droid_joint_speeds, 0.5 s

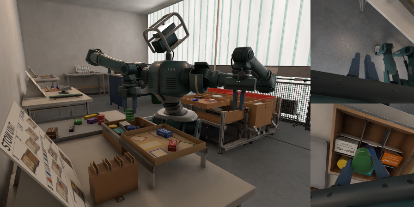R joints 115 24 -106 111 -70 78 81, 376 -51 928, -1 -1 -100, -1 100 -1, 45. L joints 139 96 -113 117 -82 115 18, 303 447 984, 0 0 -100, -10 -100 0, 12. Torso joints 303. Base. Camera 1141 525 1169, -85 -48 -21, -49 87 -1

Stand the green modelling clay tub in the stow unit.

[-0.07, -0.68, 0.09, -0.56, 0.08, 0.01, 0.15, 0.65, 0.00, 0.00, 0.00, 0.00, 0.01, 0.00, 0.00, 0.89, -0.002, 0.000, 0.000, 0.000]
